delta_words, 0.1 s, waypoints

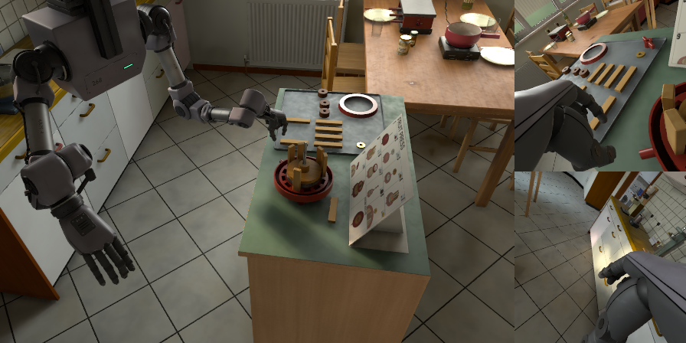R -348 747 548, 0 100 0, 78 0 -62, 96, tips 15 -12 123, 26 105 124, 5 106 125, -16 106 122, -40 102 103. L 53 988 1290, 9 99 -9, -62 -2 -78, 20, tips 15 -22 124, 23 -71 126, 5 -43 74, -11 -40 66, -27 -38 60. Base. Camera 1929, -2 67 74, 100 3 0

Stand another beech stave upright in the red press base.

R right 0 L right 10 down 50 away 70 tipnear 2 ccw 21 tipright 3 close 1t500500500i499500500m500500499r500500499l500500500
